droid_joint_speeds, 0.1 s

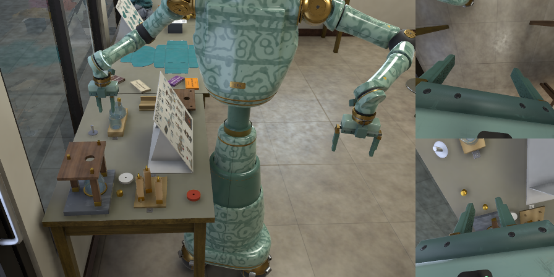R joints -38 37 35 108 83 -106 7, 167 -534 212, 1 1 -100, -21 98 1, 41. L joints 25 77 -46 112 98 -90 58, 330 421 292, 0 0 -100, 0 100 0, 110. Torso joints 569. Base. Camera 1439 136 1051, -80 -15 -58, -20 98 3

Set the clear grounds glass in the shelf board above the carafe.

[-0.28, -0.45, 0.28, -0.26, -0.37, 0.48, -0.81, 0.63, -0.02, -0.02, -0.01, -0.02, -0.03, 0.03, -0.02, 0.00, 0.012, 0.000, 0.000, 0.00]
